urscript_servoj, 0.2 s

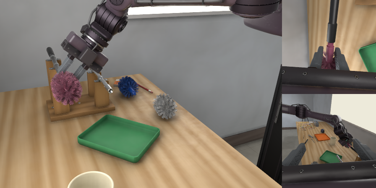R joints -1 72 18 109 -46 55 -128, 470 -244 416, 24 97 -7, 96 -22 19, 110. L joints 82 13 -84 51 -54 -37 -146, 770 106 175, 65 12 -75, -74 -13 -66, 26. Torso joints 749. Camera 717 767 431, -21 -89 -41, -97 22 2
servoj([-0.0212, 1.2650, 0.3203, 1.8949, -0.8016, 0.9624, -2.2281]) # right
rq_move(0) # right
servoj([1.4260, 0.2270, -1.4682, 0.8890, -0.9419, -0.6461, -2.5541]) # left
rq_move(196) # left
set_torso([0.749])

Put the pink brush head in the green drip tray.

servoj([-0.0201, 1.2659, 0.3183, 1.8940, -0.8006, 0.9630, -2.2283]) # right
servoj([1.4078, 0.3066, -1.5687, 1.0648, -0.7582, -0.7609, -2.5282]) # left
